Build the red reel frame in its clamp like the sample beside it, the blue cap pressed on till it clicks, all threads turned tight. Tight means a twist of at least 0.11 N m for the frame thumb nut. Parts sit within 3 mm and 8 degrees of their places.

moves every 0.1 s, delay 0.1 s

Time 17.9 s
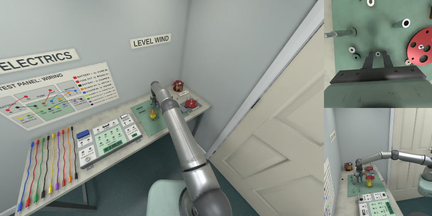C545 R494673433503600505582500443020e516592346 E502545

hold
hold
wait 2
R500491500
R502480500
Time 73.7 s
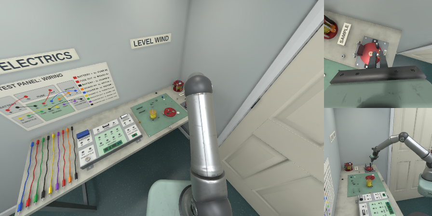C545 R581648433531585543582500443008e538553334 E502545

R500503500
hold
hold
R499505500
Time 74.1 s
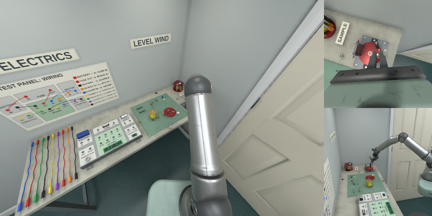C545 R581649433531585544582500443008e538554334 E502545

R499510500
R500511500
R500508500
R500508499
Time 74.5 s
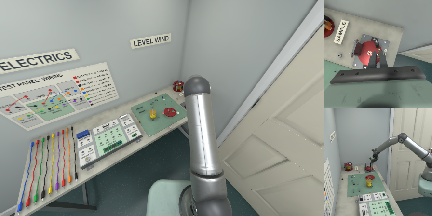C545 R581652433531585544582500443008e538555335 E502545

R500507499
R500504500
hold
R500500500
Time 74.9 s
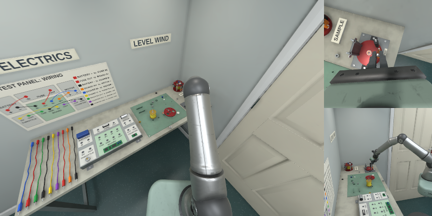C545 R581655433531585544582500443008e538556336 E502545

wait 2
R500502500
R500504500
R500505500
R500504500
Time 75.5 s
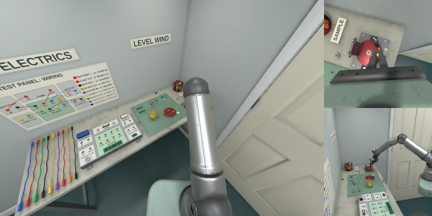C545 R581656433531585543582500443008e538557336 E502545

R500502500
R500501500
hold
hold
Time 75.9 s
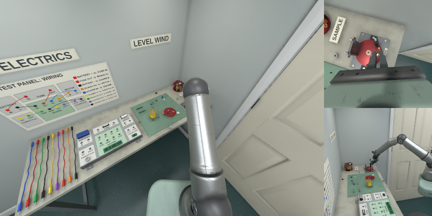C545 R581657433531585544582500443009e538557337 E502545

R500500500500500500510
R500500500500500500506
hold
hold
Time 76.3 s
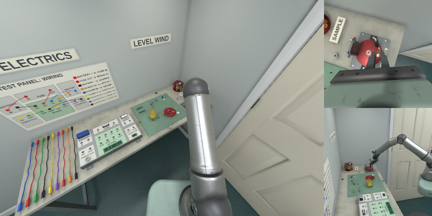C545 R581657433531585544582500443015e538557337 E502545

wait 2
R500492500
R499483499
R495474498
R488473496498498500500
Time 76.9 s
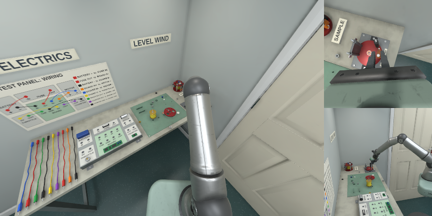C545 R581654433531584544582500443015e538555335 E502545

R473480492496496500500
R458490487495494501504
R450495485494493502500
R451497484494493502500
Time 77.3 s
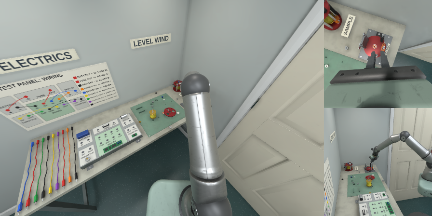C545 R567645429527587541586497449019e532547328 E502545

R451499485494492501500
R450499485494492502500
R450499484494493502500
R450499484494493502500
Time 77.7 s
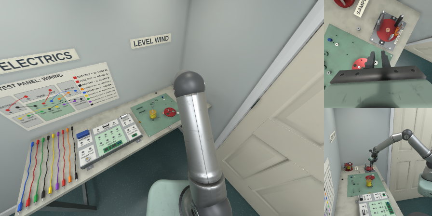C545 R548644422521591536591496458019e527544324 E502545

R449499484495492502500
R451499485495492502500
R451499484495492503500
R451500484495492503500
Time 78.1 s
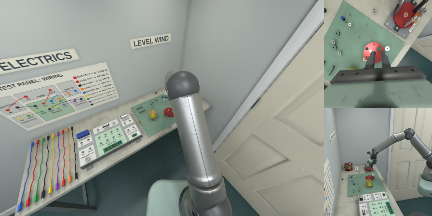C545 R525643415515594531595495469019e520542319 E502545

R450500484495492503500
R450500485495492503500
R452501485496493502500
R456502485496493502500
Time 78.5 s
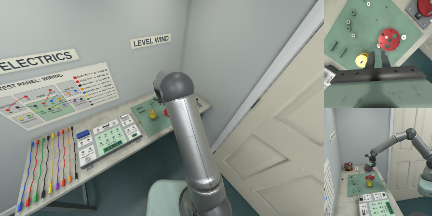C545 R504643408507597525598497482019e516541317 E502545

R463505487497494502500
R474508492498496502500
R485510496
R496510499499499501500
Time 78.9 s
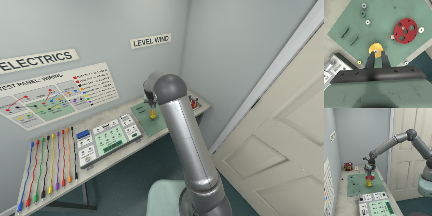C545 R487646402503598521600499491019e511543316 E502545

R500506500
hold
R500501500
hold
